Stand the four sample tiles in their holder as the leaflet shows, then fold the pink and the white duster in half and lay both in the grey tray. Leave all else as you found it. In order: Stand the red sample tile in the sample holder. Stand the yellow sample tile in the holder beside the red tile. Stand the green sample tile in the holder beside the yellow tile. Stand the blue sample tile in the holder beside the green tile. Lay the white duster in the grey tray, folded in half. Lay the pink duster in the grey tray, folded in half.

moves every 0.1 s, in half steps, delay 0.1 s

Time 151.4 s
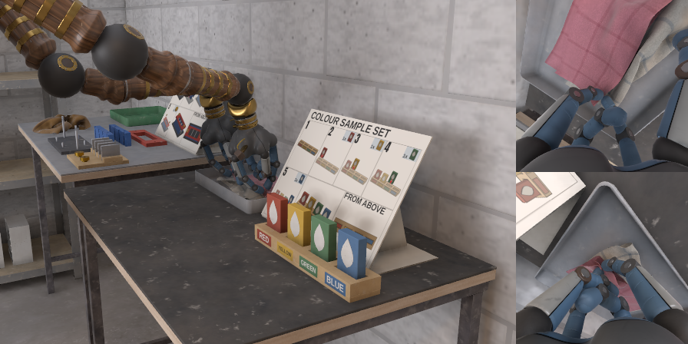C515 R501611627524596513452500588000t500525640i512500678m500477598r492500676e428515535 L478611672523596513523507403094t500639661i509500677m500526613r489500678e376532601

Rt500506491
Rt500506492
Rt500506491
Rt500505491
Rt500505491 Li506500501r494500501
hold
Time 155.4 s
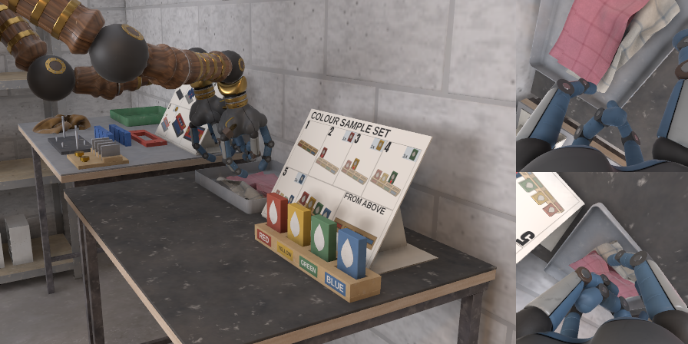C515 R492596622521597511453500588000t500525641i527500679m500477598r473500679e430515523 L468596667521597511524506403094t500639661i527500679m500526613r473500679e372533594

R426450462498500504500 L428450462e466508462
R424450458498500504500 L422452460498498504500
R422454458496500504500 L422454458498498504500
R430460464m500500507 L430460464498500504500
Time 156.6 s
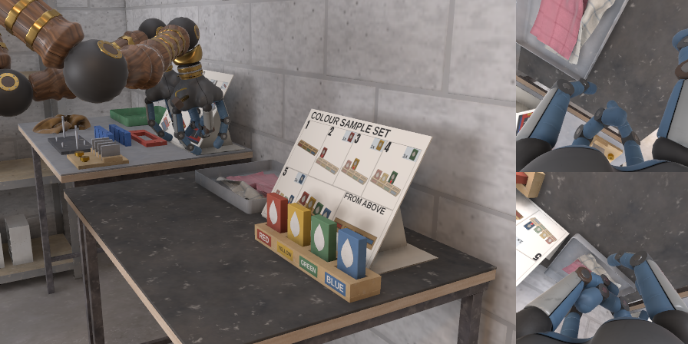C515 R465578607517598510453500588000t500525642i527500679m500477598r473500679e425521500 L441578652518598509524505403094t500639661i527500679m500526613r473500679e352540580

hold
hold
R498500502
L496498502
hold
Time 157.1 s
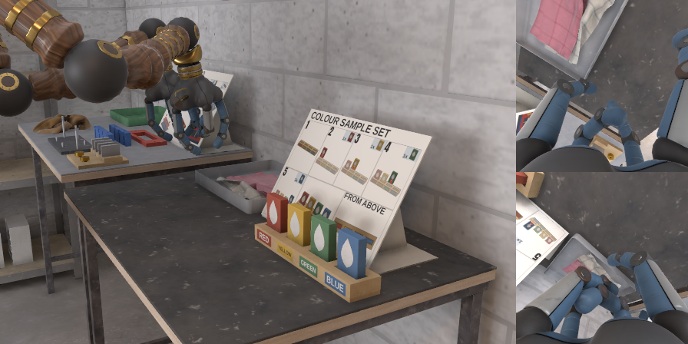C515 R465578607517598510453500588000t500525642i527500679m500477598r473500679e425521501 L441578652518598509524505403094t500639661i527500679m500526613r473500679e352540580

hold
hold
hold
L498500500
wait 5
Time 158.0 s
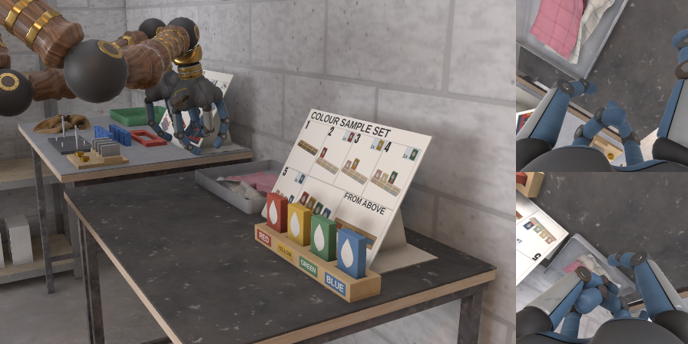C515 R465578607517598510453500588000t500525642i527500679m500476597r473500679e425521501 L440578652518598509524505403094t500639661i527500679m500526613r473500679e352540580

hold
hold
hold
hold
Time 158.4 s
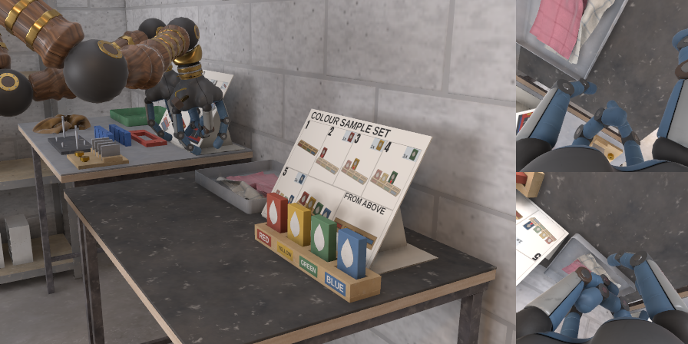C515 R465578607517598510453500588000t500525642i527500679m500477598r473500679e425521501 L440578652518598509524505403094t500639661i527500679m500526613r473500679e352540580

hold
hold
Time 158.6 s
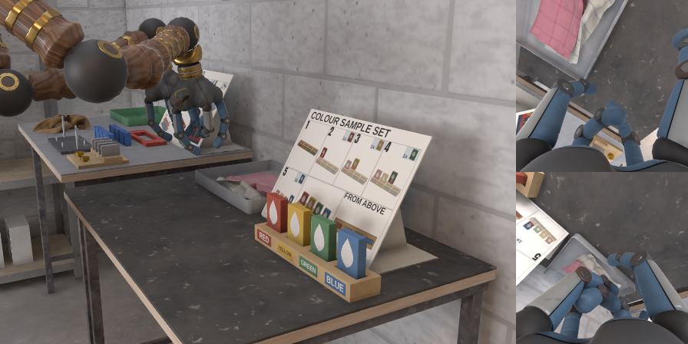C515 R465578607517598510453500588000t500525642i527500679m500477598r473500679e425521501 L440578652518598509524505403094t500639661i527500679m500526613r473500679e352540580

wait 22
Rt500505491
hold
Rt500506491
Rt500506491
hold
Rt500506492
hold
hold
Rt500505491
hold
hold
Rt500506490
Rt500506491
Rt500506492
hold
hold
Rt500506491
hold
Rt500505491
hold
Rt500506491
Rt500506491
Rt500506492
hold
hold
hold
Rt500505491
hold
hold
Rt500506490
Rt500506491
Rt500506492
Rt500506493
hold
hold
Rt500505491
hold
hold
Rt500506491
hold
hold
Rt500506492
hold
hold
Rt500505491
hold
hold
Rt500506491
hold
hold
Rt500506492
hold
hold
Rt500505491
hold
hold
Rt500506491
hold
hold
Rt500506492
hold
hold
Rt500505491
hold
hold
Rt500506491
hold
Rt500506492
hold
hold
hold
Rt500505491
hold
hold
Rt500506490
Rt500506491
Rt500506492
Rt500506493
hold
Rt500506491
Rt500505491
hold
hold
Rt500506491
hold
hold
Rt500506492
hold
hold
Rt500505491
hold
hold
Rt500506491
hold
hold
Rt500506492
hold
hold
Rt500505491
hold
hold
Rt500506491
hold
Rt500506492
hold
hold
hold
Rt500505491
Rm500500507
hold
Rt500506491
hold
Rt500506492
done
